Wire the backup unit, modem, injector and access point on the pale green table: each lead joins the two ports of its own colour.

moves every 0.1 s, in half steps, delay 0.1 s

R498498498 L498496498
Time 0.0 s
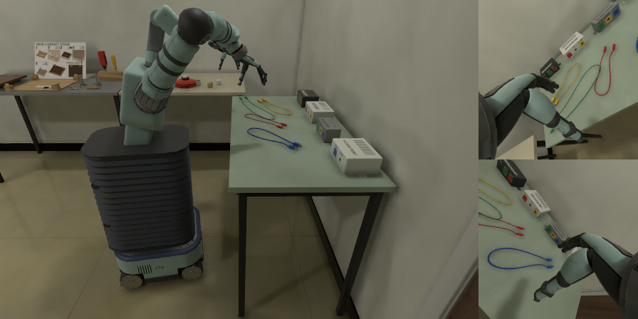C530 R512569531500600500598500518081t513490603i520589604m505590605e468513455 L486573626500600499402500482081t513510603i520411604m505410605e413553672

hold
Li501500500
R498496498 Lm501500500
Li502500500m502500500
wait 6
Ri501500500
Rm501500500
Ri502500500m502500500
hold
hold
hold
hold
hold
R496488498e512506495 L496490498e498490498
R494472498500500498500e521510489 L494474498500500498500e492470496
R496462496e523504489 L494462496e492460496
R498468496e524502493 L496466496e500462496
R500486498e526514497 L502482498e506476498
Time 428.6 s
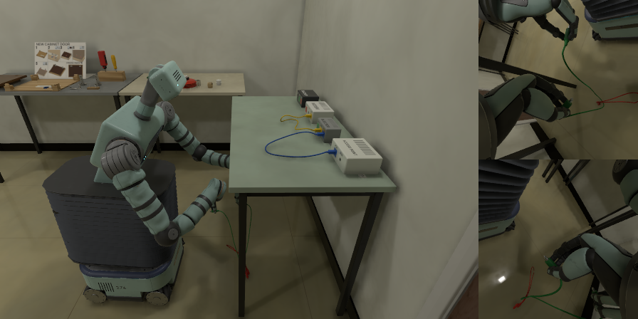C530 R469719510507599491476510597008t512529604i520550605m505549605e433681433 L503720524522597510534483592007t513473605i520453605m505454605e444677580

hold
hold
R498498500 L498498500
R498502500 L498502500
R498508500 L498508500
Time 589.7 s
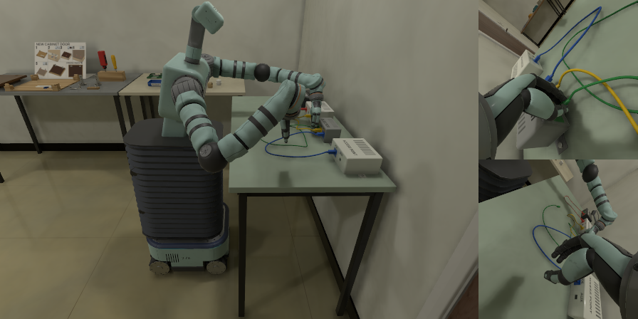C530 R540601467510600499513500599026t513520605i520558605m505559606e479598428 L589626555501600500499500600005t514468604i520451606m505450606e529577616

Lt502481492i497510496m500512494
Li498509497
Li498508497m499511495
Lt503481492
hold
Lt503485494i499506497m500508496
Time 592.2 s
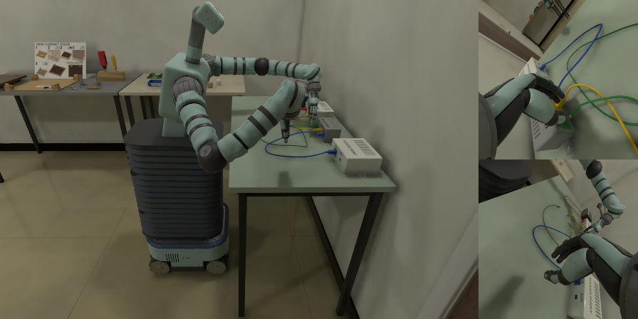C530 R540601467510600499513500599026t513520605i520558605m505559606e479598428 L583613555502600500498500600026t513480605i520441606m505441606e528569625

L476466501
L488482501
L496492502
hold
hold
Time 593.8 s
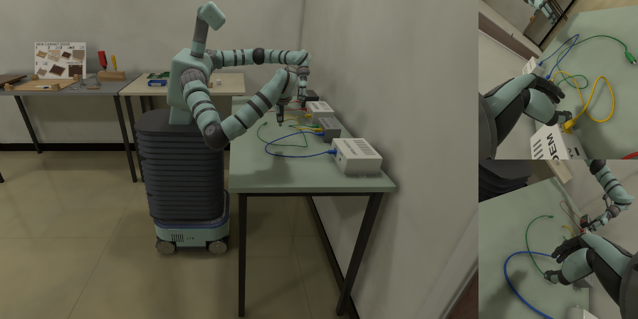C530 R540601507510600499513500599026t513520605i520558605m505559606e479598467 L578604594501600500498500600026t513480605i520441606m505441606e527564668

B501542501
B500530500
B500517500
hold
hold
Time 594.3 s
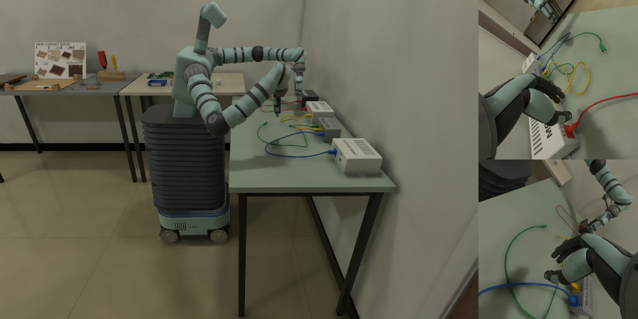C530 R540600528510600498513501599026t513520605i520558605m505559606e479598488 L578604616501600500498500600026t513480605i520441606m505441606e527564688

hold
hold
hold
hold
hold
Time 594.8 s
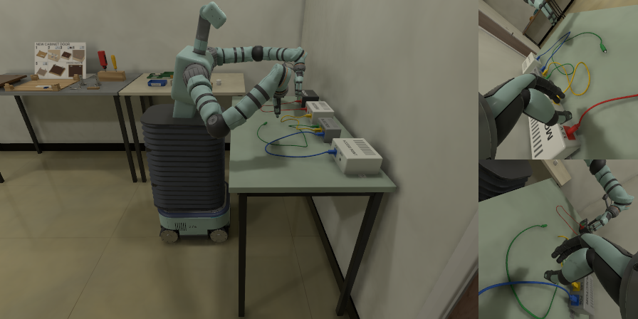C530 R540601527510600499513500599026t513520605i520558605m505559606e479598488 L578604615501600500498500600026t513480605i520441606m505441606e527564689

hold
hold
hold
L488498497502494500500
L477502487504486500500
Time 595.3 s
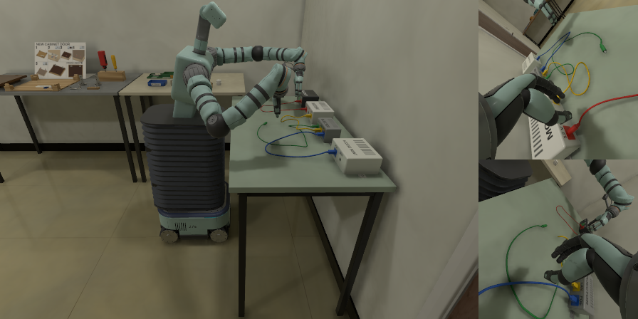C530 R540601527510600499513500599026t513520605i520558605m505559606e479598488 L578604614501600500498500600026t513480605i520441606m505441606e527564688

L460504472508472500500
L444508457510460501500
L433510450508452504500
L425512444508446504500
L423512442504444502500
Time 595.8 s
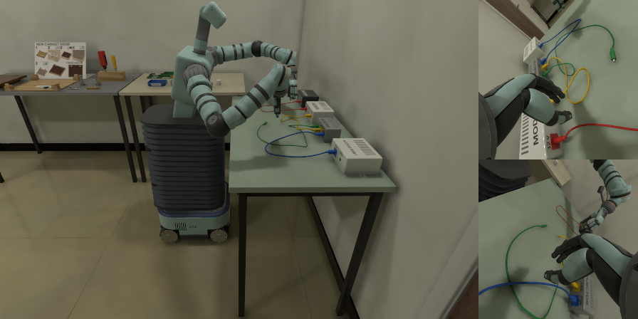C530 R540601527510600499513500599026t513520605i520558605m505559606e479598488 L566607605499600508469492595026t513480605i520441606m505441606e526556689

L425512444500444500500
L423512444496444498500
L423514446494444494500
L427520448492448492500
L435526454492454492500
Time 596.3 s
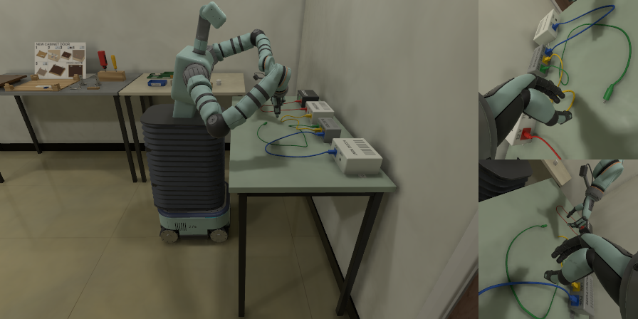C530 R540601527510600499513500599026t513520605i520558605m505559606e479598488 L545611589496600507425493566026t513480605i520441606m505441606e524540672

L452536469494464492500
L469540480496476494500
L483530491
L494518500
hold
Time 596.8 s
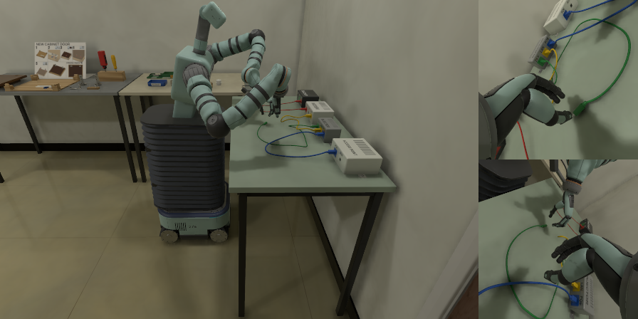C530 R540601527510600499513500599026t513520605i520558605m505559606e479598488 L534621581501600502410500543026t513480605i520441606m505441606e523540655

L498500502
hold
hold
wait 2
L500496504
hold
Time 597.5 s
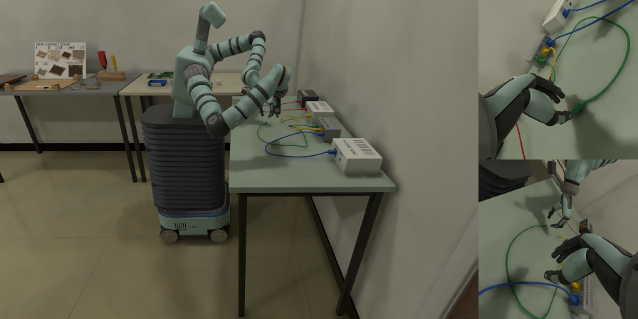C530 R540601527510600499513500599026t513520605i520558605m505559606e479598488 L534622581501600502410500543026t513480605i520441606m505441606e523541655

hold
hold
L498504500500498500500t500496499i500502499m500502499
L496510496500496500500t501492499i499504499m500504499
L495520490498494498500t500497500i500501500m500501500
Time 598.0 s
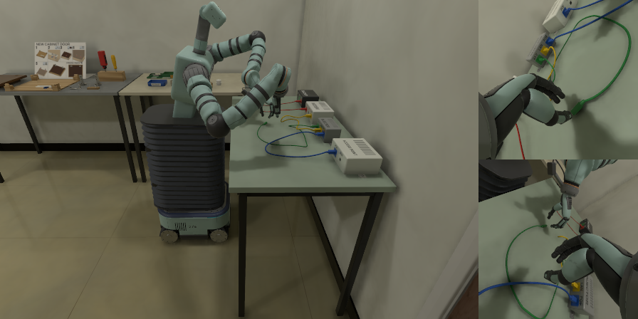C530 R540601527510600499513500599026t513520605i520558605m505559606e479598488 L534623581500600502409499542024t513478604i520442605m505442605e523541654

L495530488498494498500t500495499i500502500m500502499
L495530490500494500500t500493498i500504499m500503499
L496524492500494500500t500502500i500501500m500501500
L496520496t500504501
L496514500
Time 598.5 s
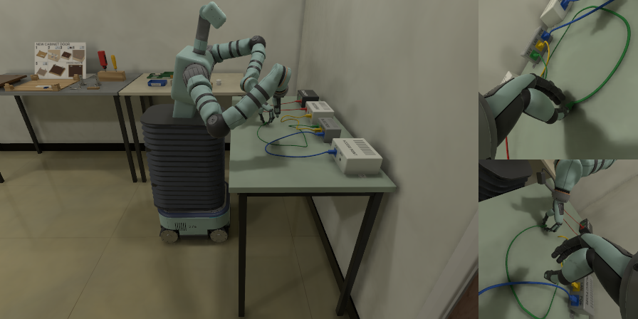C530 R540601527510600499513500599026t513520605i520558605m505559606e479598488 L534631578501600502407500537014t513472603i520446605m505445605e523547649

L498510502t500504501
L498504502t500502500
L498504502
Lt500496500i500504500m500504500
Lt500497500
Lm500505500
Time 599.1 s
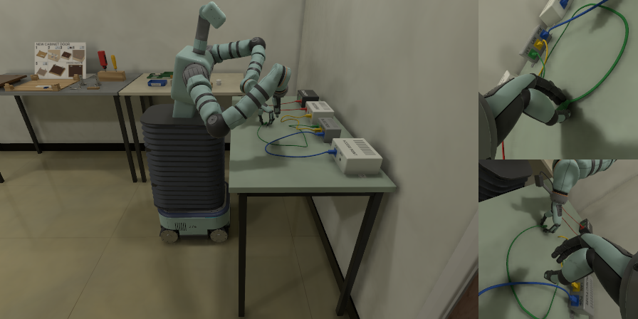C530 R540601527510600499513500599026t513520605i520558605m505559606e479598488 L534633578501600501407500537018t513476604i520446605m505446605e523549648

Lt500496500i500505500m500505500
Lt500496500i500505500m500505500
Li500505500m500505500
Lt500494500i500505500m500505500
Lt500499500i500505500m500499500
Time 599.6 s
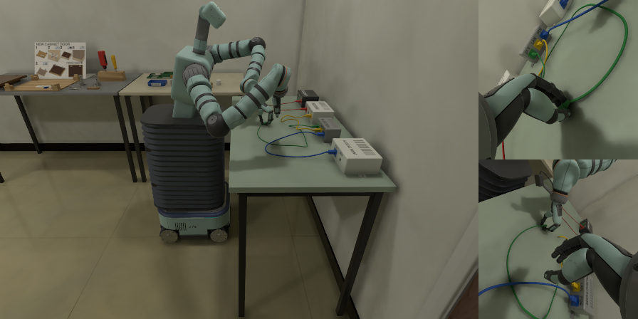C530 R540601527510600499513500599026t513520605i520558605m505559606e479598488 L533633578501600501407500537011t512475605i520452605m505452606e523549648

Li500505500m500499500
Lt501495499i499501500m500503499
Lt501490497i499502498m500506498
Lt501486496i499503498m499507497
Lt501486496i499504498
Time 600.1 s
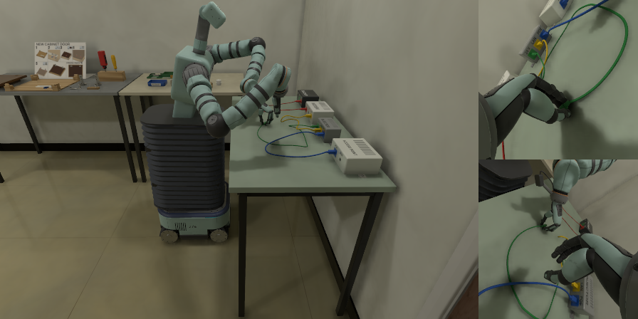C530 R540601527510600499513500599026t513520605i520558605m505559606e479598488 L534633578501600501407500537008t512475605i520455605m506454605e523549648

hold
Lm500505498
hold
hold
L498494502
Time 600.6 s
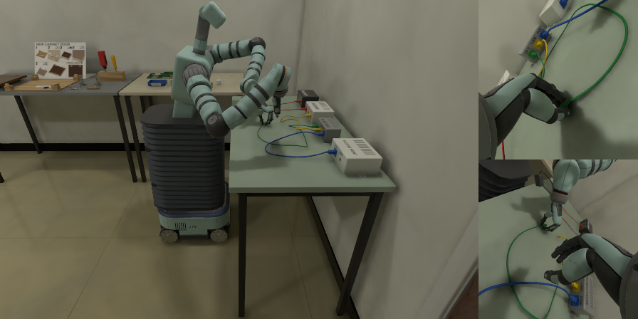C530 R540601527510600499513500599026t513520605i520558605m505559606e479598488 L534633578501600502407500537007t513474604i520455605m505454605e523549648

L500480504t501489497i499503499e496482502
L500456508500502500500
L503436516500506500500t500491498m499504498
L514438539502516504500t500493498i500502499
L528450565505526510500
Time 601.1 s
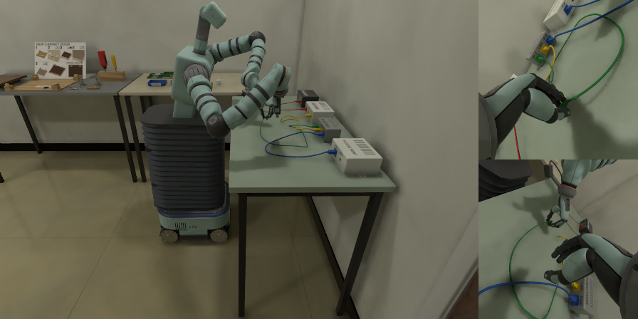C530 R540601527510600499513500599026t513520605i520558605m505559606e479598488 L535623580500600502409499541007t513474604i519454605m505454606e522542651

L541466588505536512500t500492498i500503499m500504498
L548482603507542512500t500491498
L548488607509544510500i499504499m500505498
L548488607506544506500
L548490607504546502500
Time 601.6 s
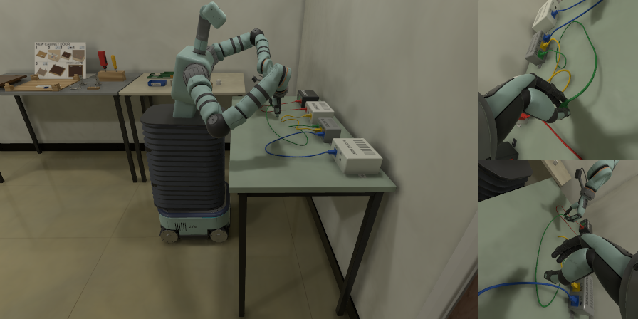C530 R540601527510600499513500599026t513520605i520558605m505559606e479598488 L547616606493599509430489570007t513473605i520454605m505454606e524541684

L548490609502546500500t499491497
L546490610500546500500
L546490610498546498500
L548490609494546496500
L548492609490546497500
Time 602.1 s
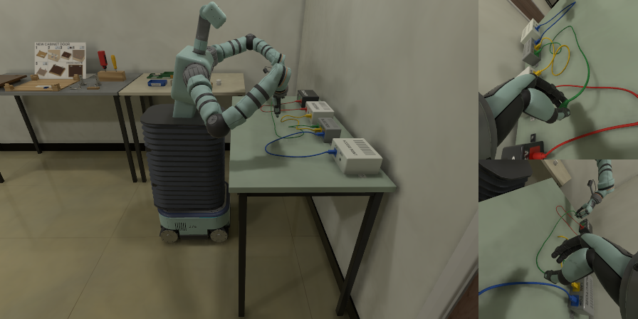C530 R540601527510600499513500599026t513520605i520558605m505559606e479598488 L561614636497600510465490593007t512473604i520454606m505454606e516550711

L548500601488542497500
L549510587488538497500
L545522560492526498500
L538532532496514498500
L527528513500506498500
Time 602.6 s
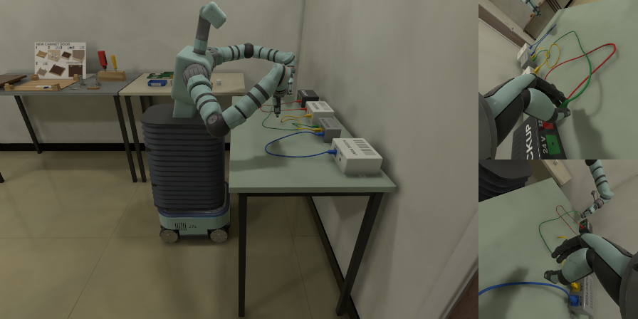C530 R540600527510600499513500599026t513520605i520558605m505559606e479598488 L575618659501600499496501600007t512473604i520454605m505454606e513564719

L514516503
L504506500
hold
hold
hold
hold
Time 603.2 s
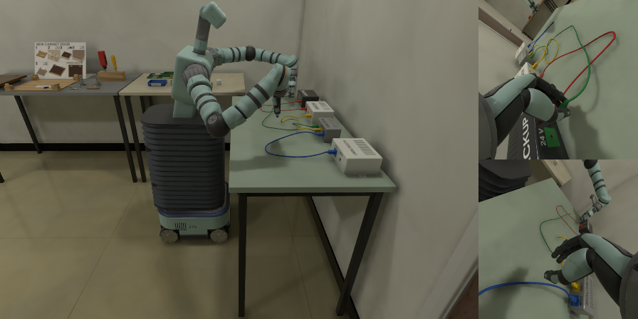C530 R540601527510600499513500599026t513520605i520558605m505559606e479598488 L578621659502600500498500600007t512473604i520454605m505454606e515568716

hold
L496496498
hold
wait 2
L500502504500502498500t499489497i499504498m500506497
L504506508500504494500i499505498
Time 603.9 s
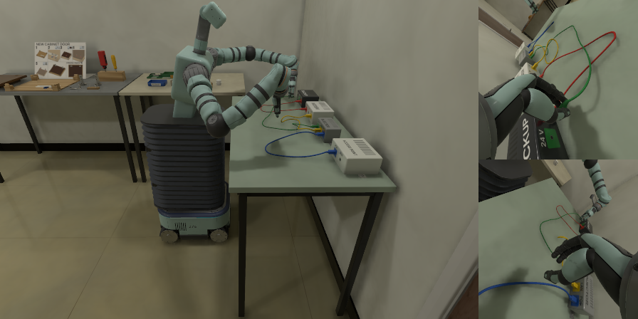C530 R540601527510600499513500599026t513520605i520558605m505559606e479598488 L578621659502600500498500600007t512473604i520454605m505454606e515568716

L511512513499508488500m500507496e504508496
L515516517499510484500
L515516517499510486500
L513514513501508488500
L511508509502506492500
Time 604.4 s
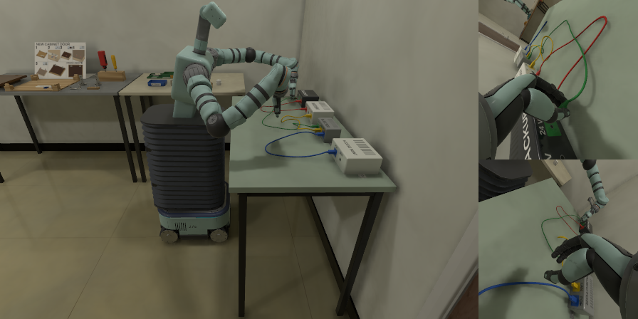C530 R540601527510600499513500599026t513520605i520558605m505559606e479598488 L582626663513599499506500600007t512474605i520455605m506454605e515570716

L508500504500502496500
L510496501
L510496501500500498500
L508496502
L506498504
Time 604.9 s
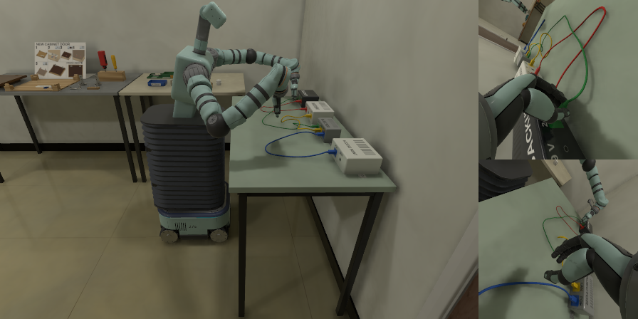C530 R540601527510600499513500599026t513520605i520558605m505559606e479598488 L585627664516599499508500600007t512474605i520455605m506454605e516572714

hold
hold
hold
L502496502t501478492i498509496m498512494
L504496504t504465481i496516492m497518489
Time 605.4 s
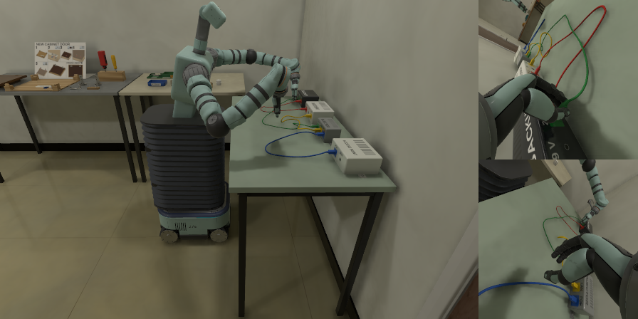C530 R540600527510600499513500599026t513520605i520558605m505559606e479598488 L586627664516599499508500600007t513473605i520455605m506454605e516573713

L508498506t506458473i495520488m497522485e507514488
L510498507m496523485e507518486
L513498509t505460475i494521488m497524484e507514486
L515498511t504462475i494522488m497525483e509510485
L515498509t506461474m497524485
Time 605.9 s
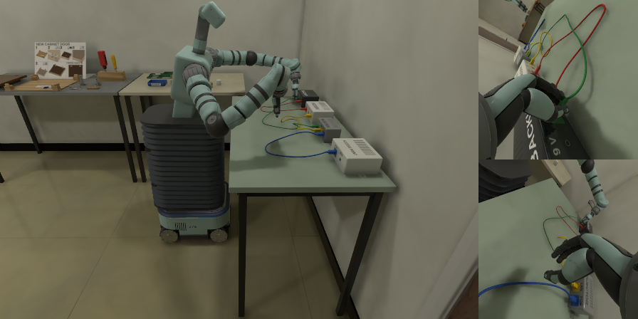C530 R540600527510599499513500599026t513520605i520558605m505559606e479598488 L587627665516599499508500600003t514469603i521454605m506452606e517575712

L513498509
L508498508
hold
L506498508
hold
Lt504465477i493522489m497524485
Lt503470483i494519491m497521488
L502498506t502474486i495517492m498519489
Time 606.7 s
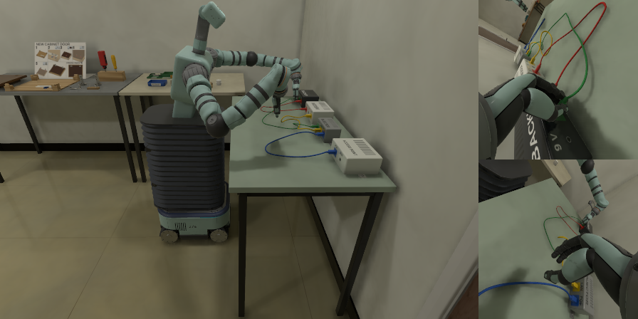C530 R540600527510599499513500599026t513520605i520558605m505559606e479598488 L588627665516599499508500600003t514468603i522453606m506451607e518576711

L500498504t502477489i495515493m498517490
L496498502t501479490i496515494m498516491
Lt502482492i498514494m499516492
L496498502t502482492i497512495m499515492
Lt502483493m498514493
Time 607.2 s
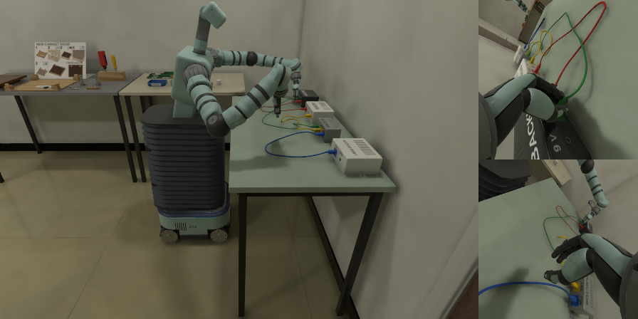C530 R540601527510600499513500599026t513520605i520558605m505559606e479598488 L588627665516599499508500600003t514468603i520453606m507452607e517576712

Li498511496
L498492502t502485494i498509496
Lm501512494
hold
Lt501489496i499506498m500509496
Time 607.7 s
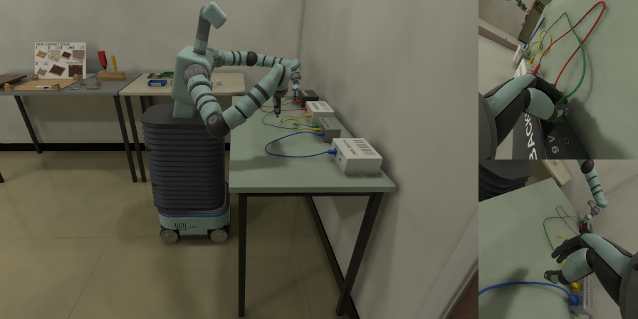C530 R540601527510600499513500599026t513520605i520558605m505559606e479598488 L588628665516599499508500600000t513467603i519455605m504453606e517576712

Lt500496499i500502500m500503499
Lt500501500i500499500m500499500
Lt500501500i500499500
Lt500502499i499499499m499499499
Lt500502499i499498499m499498499
Lt500506500i500493499m499494499
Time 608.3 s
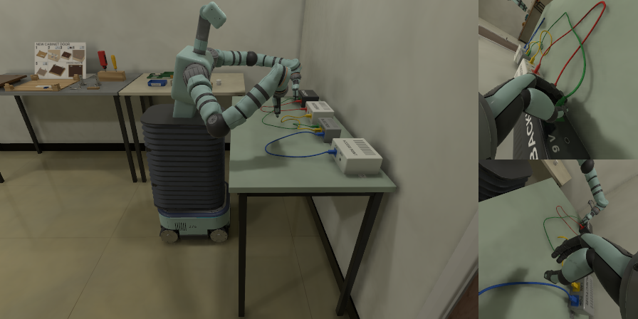C530 R540601527510600499513500599026t513520605i520558605m505559606e479598488 L588627665516599499508500600006t513469603i520452605m504450607e517575712

Lt500511501i500488499m501489498
Li500488500
Lt499506501i500493500m501495499
L496496500i500499501m501500500
L494488500
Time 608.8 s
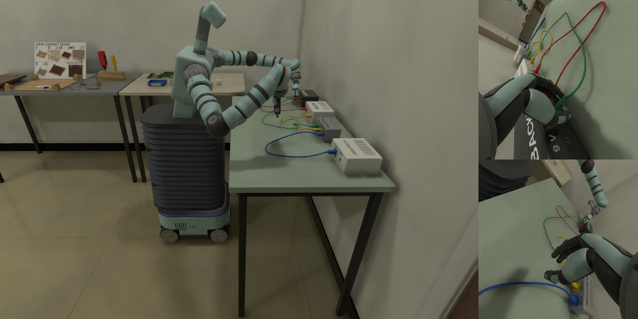C530 R540601527510600499513500599026t513520605i520558605m505559606e479598488 L588627665516599499508500600027t513479604i519439605m505440605e517575712

L492476500
L482452501
L470430502
L460420500
L454422501
